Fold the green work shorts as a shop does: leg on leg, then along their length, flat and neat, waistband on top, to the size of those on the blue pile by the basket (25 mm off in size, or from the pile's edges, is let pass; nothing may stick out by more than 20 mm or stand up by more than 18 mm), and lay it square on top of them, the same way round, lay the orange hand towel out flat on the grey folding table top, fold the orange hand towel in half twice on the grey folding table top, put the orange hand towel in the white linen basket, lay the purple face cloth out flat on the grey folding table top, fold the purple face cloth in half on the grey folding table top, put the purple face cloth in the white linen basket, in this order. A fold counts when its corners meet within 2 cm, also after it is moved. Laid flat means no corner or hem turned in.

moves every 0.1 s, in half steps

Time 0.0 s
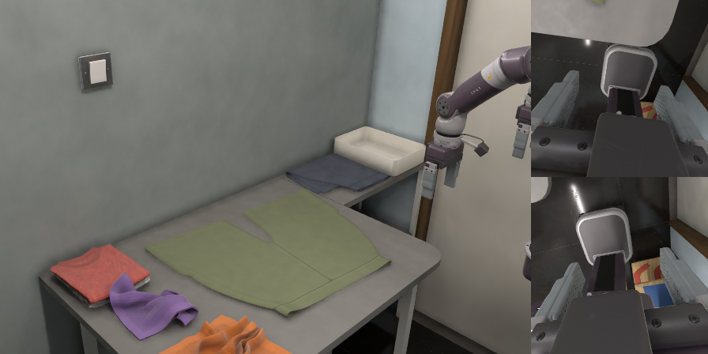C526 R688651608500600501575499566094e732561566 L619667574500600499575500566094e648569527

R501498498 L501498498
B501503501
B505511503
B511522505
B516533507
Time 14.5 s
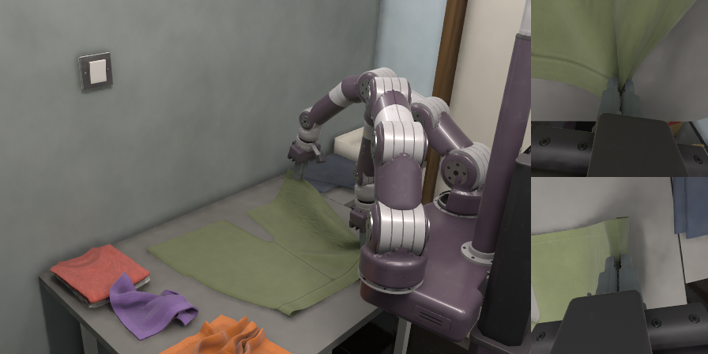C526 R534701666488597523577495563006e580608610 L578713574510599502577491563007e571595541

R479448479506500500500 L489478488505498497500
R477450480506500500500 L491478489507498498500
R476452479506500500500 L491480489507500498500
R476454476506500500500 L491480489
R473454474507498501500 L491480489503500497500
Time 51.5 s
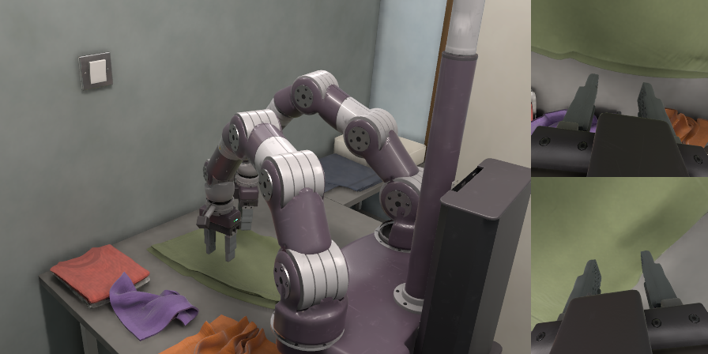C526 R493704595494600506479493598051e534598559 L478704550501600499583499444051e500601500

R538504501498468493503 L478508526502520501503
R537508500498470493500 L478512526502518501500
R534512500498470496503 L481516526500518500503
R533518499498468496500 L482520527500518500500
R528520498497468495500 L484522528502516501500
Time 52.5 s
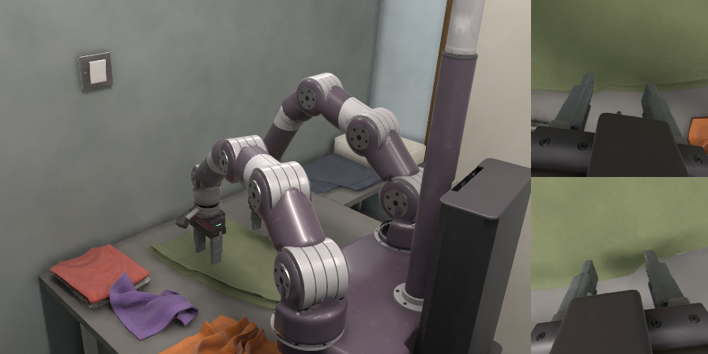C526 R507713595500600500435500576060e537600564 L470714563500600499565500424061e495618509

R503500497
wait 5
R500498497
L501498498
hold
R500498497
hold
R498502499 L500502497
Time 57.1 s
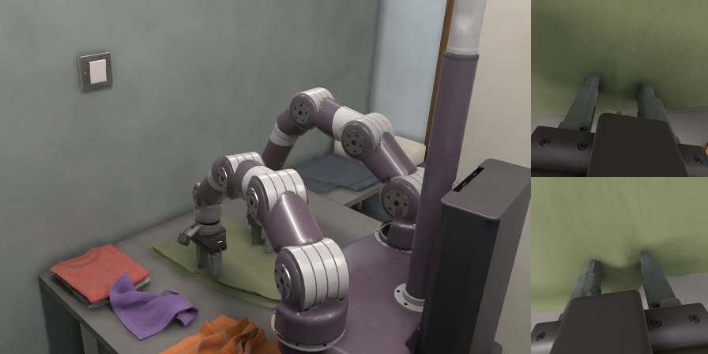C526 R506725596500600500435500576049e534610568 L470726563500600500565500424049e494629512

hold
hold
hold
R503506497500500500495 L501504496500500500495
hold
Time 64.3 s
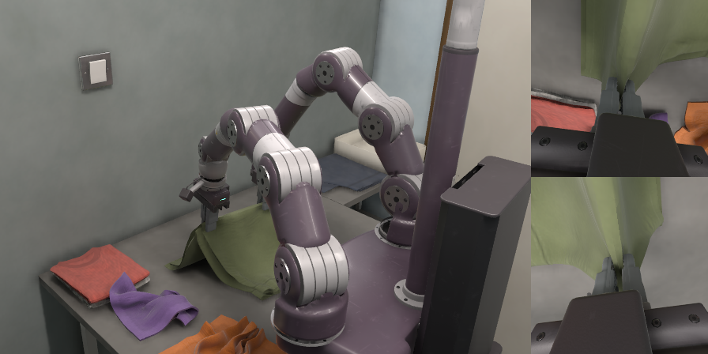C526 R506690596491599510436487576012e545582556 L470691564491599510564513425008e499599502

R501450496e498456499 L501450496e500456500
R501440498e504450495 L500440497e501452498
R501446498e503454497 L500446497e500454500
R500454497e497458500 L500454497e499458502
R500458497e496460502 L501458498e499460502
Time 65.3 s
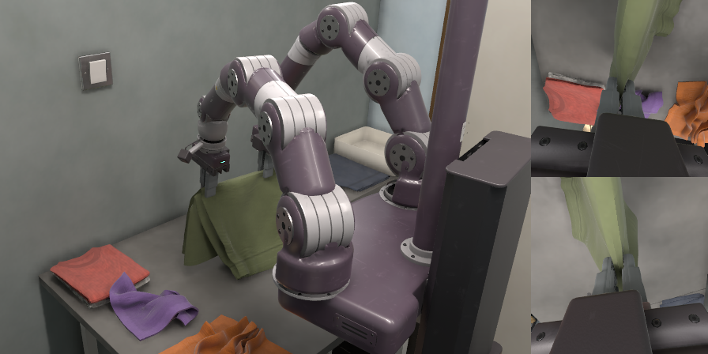C526 R506665596491599510436487576012e546558555 L470666563491599510564513425008e500575502

R501458498e499460502 L500458497e499460502
R501456498e499458502 L500456497e499460502
R500454497e497458500 L501454498e499460502
R501456496e497460500 L503456497e499460502
R501464496e495464503 L501464496e499464504
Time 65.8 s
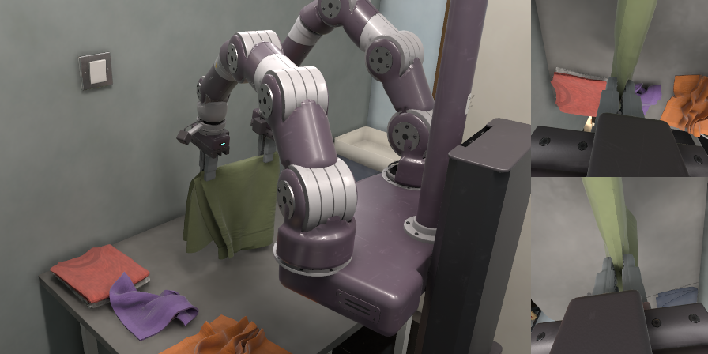C526 R506654596491599510436487576012e545547555 L470655564491599510564513425008e500563502

R501476498e493474505 L500476497e497474503
R501488498
hold
hold
L501494496
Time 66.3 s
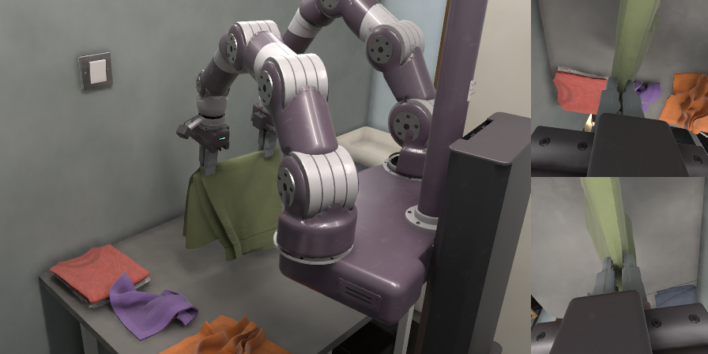C526 R506651596491599510436487576012e545543556 L470653564491599510564513425008e499560502

R501496496
hold
hold
hold
hold
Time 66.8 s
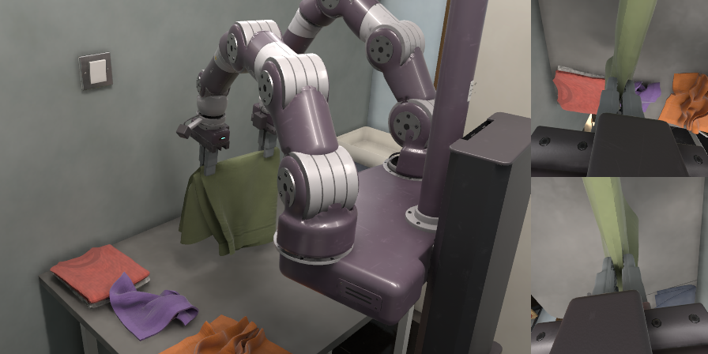C526 R506651596491599510436487576012e545543556 L470652563491599510564513425008e499560502

hold
hold
B499498500
B496491500
B492480501
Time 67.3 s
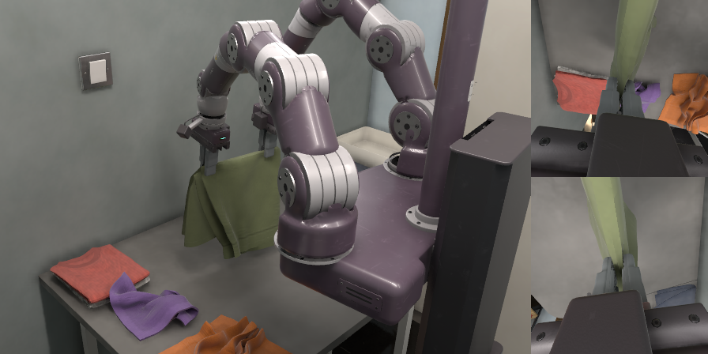C526 R507651596491599510436487576012e546543557 L471653564492599510564513425008e501560503

B487469502
B483459503
B480451503
B477445503
B475441503
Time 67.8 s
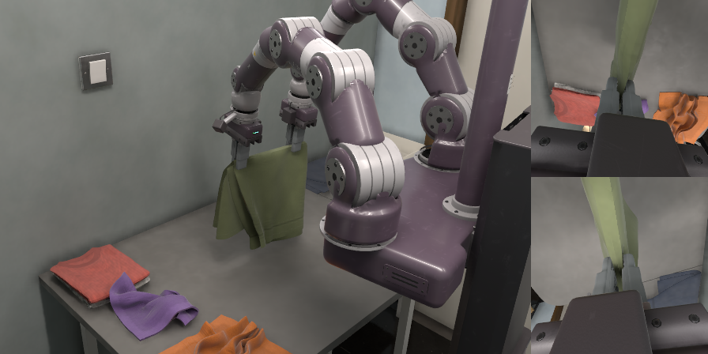C526 R528651607491599510435487575012e567543568 L492652575491599510565513425008e522560514

B475439503
B475439503
B476443503
B478447503
B481453502
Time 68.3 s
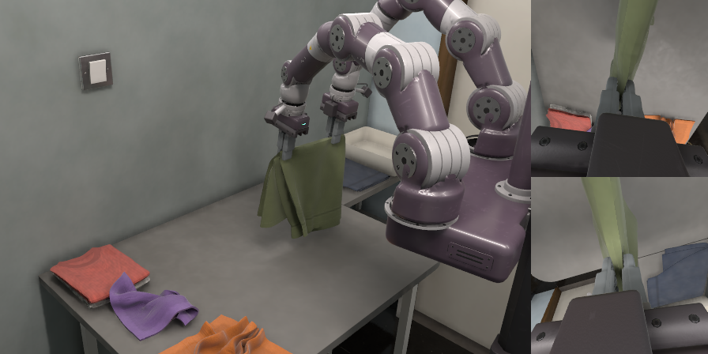C526 R556651624491599510434487574012e595543584 L521652591491599510566513426008e551560530

B484462502
B488472501
B492482501
B497492501
B498494500
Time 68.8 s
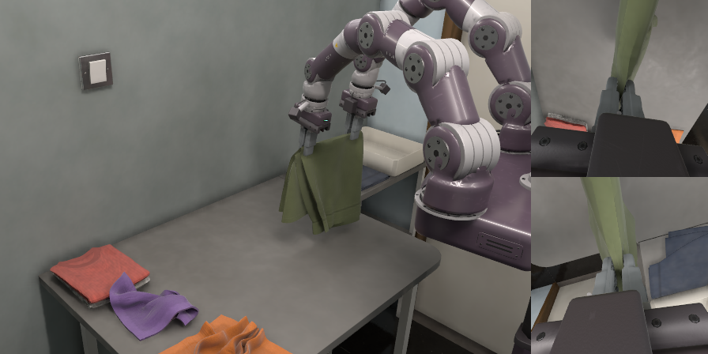C526 R568651630490599510434487574012e608543591 L533652597491599510566513426008e563560537

B497486500
B495475501
B493465501
B490456501
B488449501
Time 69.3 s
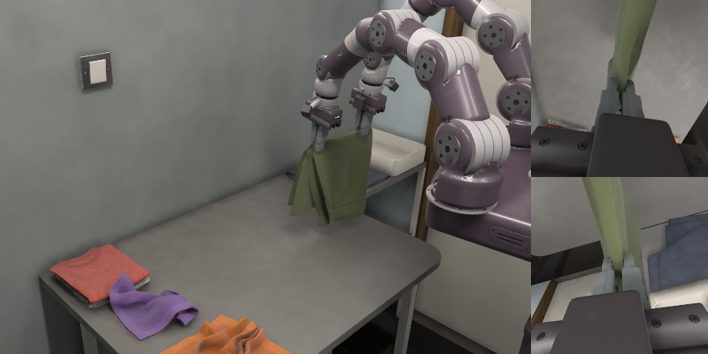C526 R579651640491599510434487574012e619543601 L544652606491599510566513426008e575560546

B487443501
B486439501
B486436502
B486435502
B486436502
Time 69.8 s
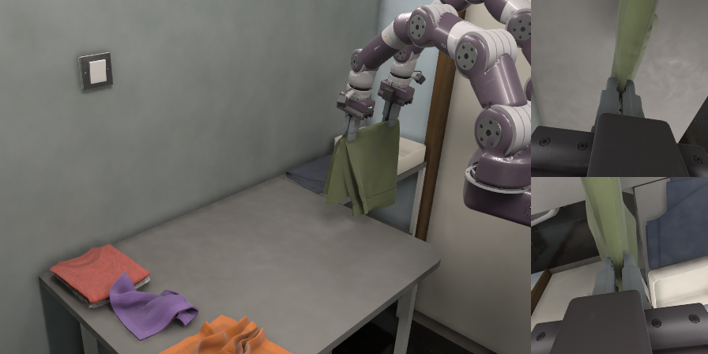C526 R604651661491599510433487573012e644543623 L569652628491599510567513427008e600560568

B486439501
B487443501
B488448501
B490455501
B492463501
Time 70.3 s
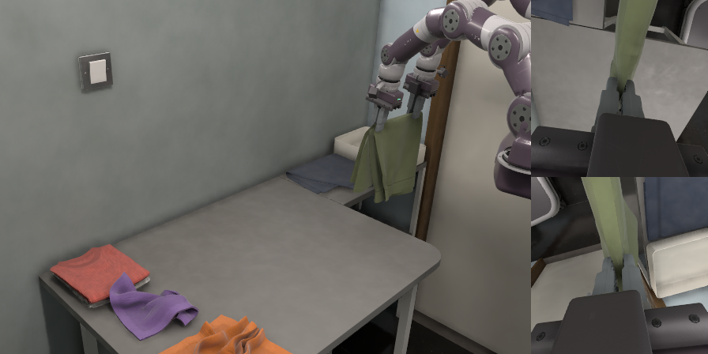C526 R627651681490599509433487573012e667543642 L592652647491599510567513427008e623560587

B494472501
B496482500
B498492500
hold
hold
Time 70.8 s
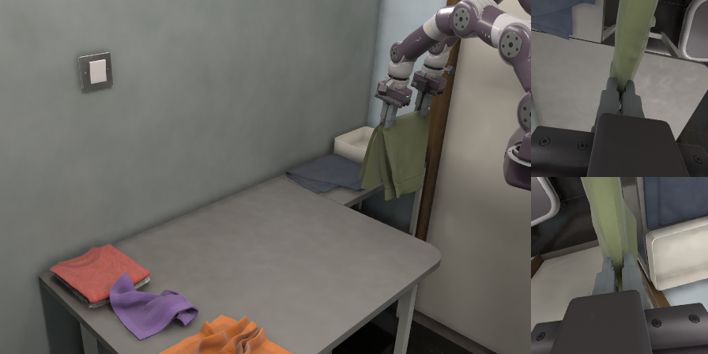C526 R633651686491599509433487573012e673543648 L599652653491599510567513427008e630560592

hold
hold
hold
hold
hold
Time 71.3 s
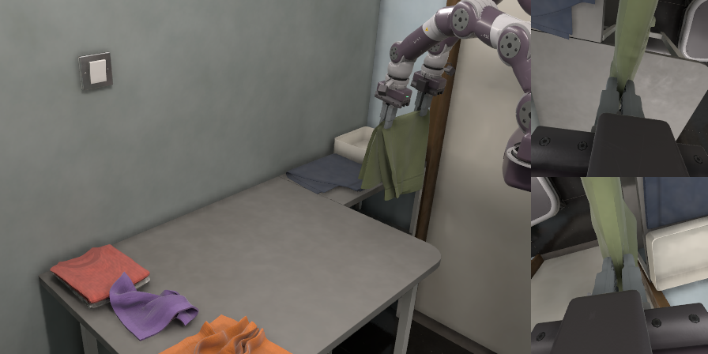C526 R633651686491599509433487573012e673543648 L599652653491599510567513427008e630560592

hold
hold
hold
hold
hold
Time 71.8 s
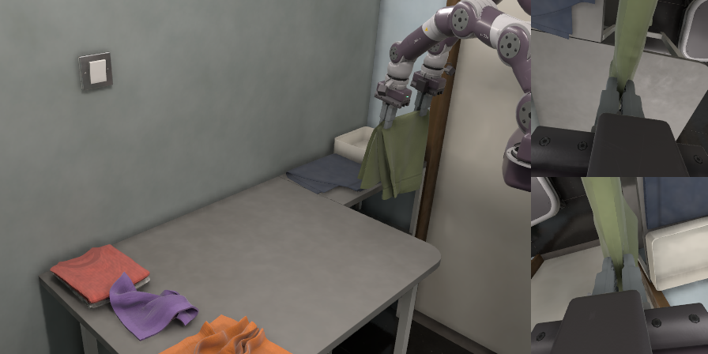C526 R633651686491599510433487573012e673543648 L598652652491599510567513427008e630560592

hold
hold
hold
hold
hold
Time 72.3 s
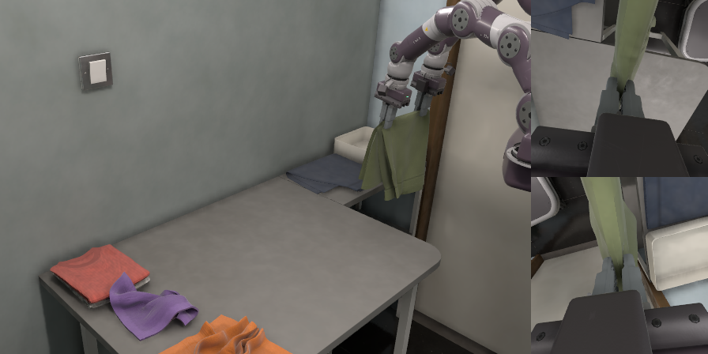C526 R633651686491599510433487573012e673543648 L598652652491599510567513427008e630560592

hold
hold
hold
hold
hold
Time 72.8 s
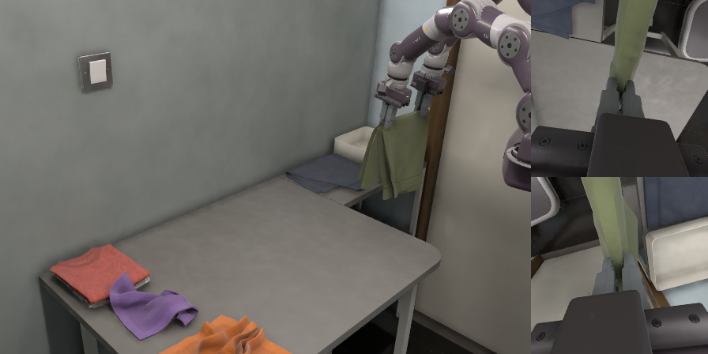C526 R633651686491599510433487573012e673543648 L598652652491599510567513427008e630560592

hold
hold
hold
hold
hold
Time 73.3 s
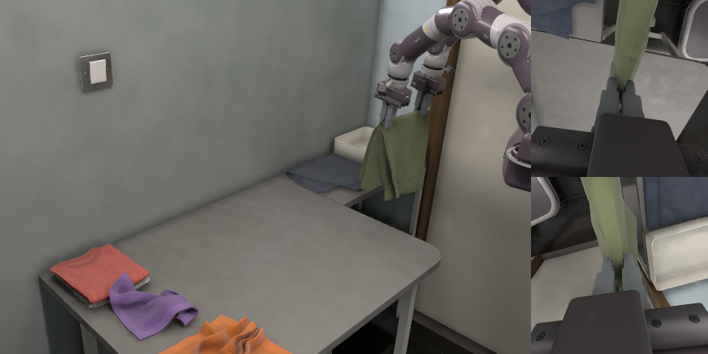C526 R633651686491599510433487573012e673543648 L598652652491599510567513427008e630560592

R500498494 L500498494
R497498492 L497498492 B500498499
R494496489 L494498489 B500496498
R491496489500498500500 L492496488 B500495498
R491498489 L492496485500498500500 B500494497
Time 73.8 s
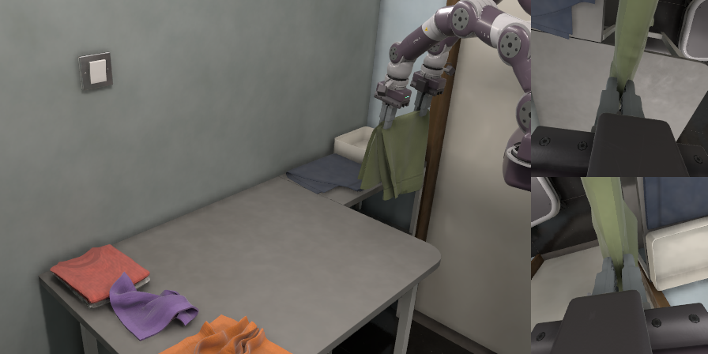C526 R632651686491599510433487573012e674543648 L598652652491599510567513427008e630559593

R487498484 L489498482 B500493496
R484498481 L487498478500498500500 B499492496
R481496479500498500500 L484498476 B499491496
R481496476 L481496473502498501500 B500489495
R480498475500498500500 L479496472 B500488494
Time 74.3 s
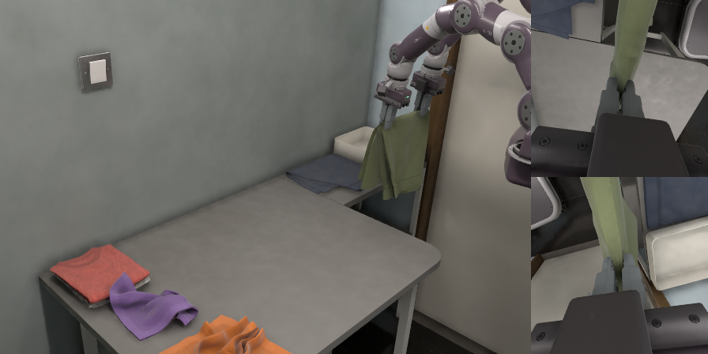C526 R633651686491599510433487573012e675544650 L598652652491599510567514427008e631558595

R477500475500496500500 L477498472499496502500 B499488494
R474498472 L476498469 B499487494
R472496468 L476496466500498500500 B500486493
R471496467499498502500 L473496464500498500500 B500485493
R468496470499496502500 L473498464500496500500 B499484492
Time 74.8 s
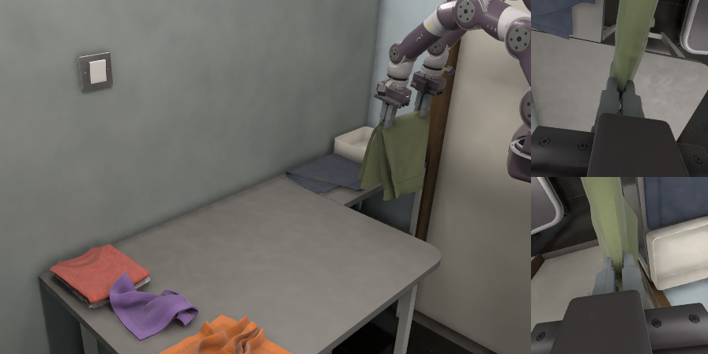C526 R633651685491599510433487573012e678544652 L598652652491599510567513427008e633555598

R468498470500496500500 L472498465 B499484492
R471498467500496500500 L472498462499496502500 B499484492
R469496465 L471496460 B499483492
R468496464502496501500 L469496460500496500500 B499483492
R468498464 L470498461500496500500 B500483492
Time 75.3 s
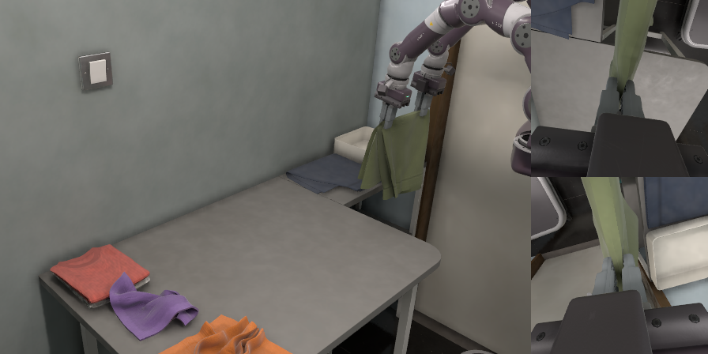C526 R633651686491599510433487573012e682546655 L598652652491599510567513427008e636553601

R466498466499496502500 L470498461 B500483492
R465498467 L469498460500496503500 B499483492
R468498467500496500500 L470498461 B499483491
R469496465 L473496461500496500500 B499483491
R469496465500498500500 L472496462 B499484492
